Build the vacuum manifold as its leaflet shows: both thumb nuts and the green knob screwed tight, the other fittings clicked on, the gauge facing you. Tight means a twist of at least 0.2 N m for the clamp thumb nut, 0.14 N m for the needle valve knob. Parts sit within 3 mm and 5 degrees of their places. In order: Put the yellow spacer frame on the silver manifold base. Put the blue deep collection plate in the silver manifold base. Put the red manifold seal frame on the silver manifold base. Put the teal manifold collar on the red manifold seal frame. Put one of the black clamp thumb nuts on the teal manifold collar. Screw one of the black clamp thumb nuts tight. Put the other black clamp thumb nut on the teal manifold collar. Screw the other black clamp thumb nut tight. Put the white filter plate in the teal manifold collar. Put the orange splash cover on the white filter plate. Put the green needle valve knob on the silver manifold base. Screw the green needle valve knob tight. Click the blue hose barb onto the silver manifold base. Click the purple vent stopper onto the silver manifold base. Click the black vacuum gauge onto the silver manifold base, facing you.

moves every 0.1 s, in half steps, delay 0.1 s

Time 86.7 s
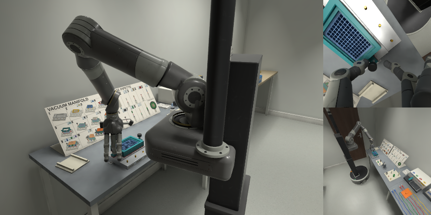C520 R437644495499600500511500401038t500467676i530625657m500528678r470625657e436503426

R470502539t500501500
R451500511
R443498491
R437500488
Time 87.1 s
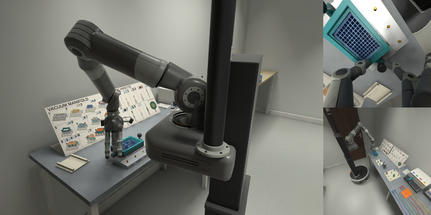C520 R433644502500600500511500401040t500469676i530625657m500533679r470625657e435506430

R465502471m500495499
R499500451
R531498463
R549498489m500501500
